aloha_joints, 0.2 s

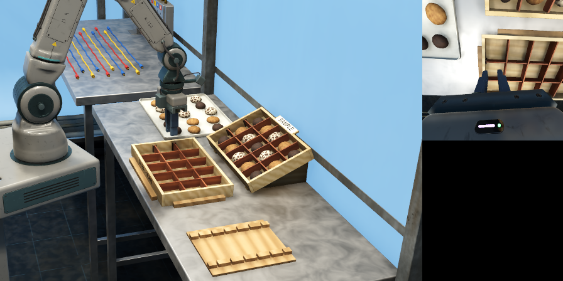R joints 18 15 -3 129 1 35 -9, 409 -133 942, 1 -1 -100, -22 -98 0, 21. Torso joints 523. Base. Camera -678 -1529 1706, 61 68 -41, 76 -65 4
[0.319, 0.270, -0.050, 2.256, 0.021, 0.605, -0.161, 0.19, 0.523, 0.000, 0.000, 0.000]

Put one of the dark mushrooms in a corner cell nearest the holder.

[0.290, 0.301, -0.001, 2.218, 0.000, 0.611, -0.234, 0.39, 0.523, 0.000, 0.000, 0.000]
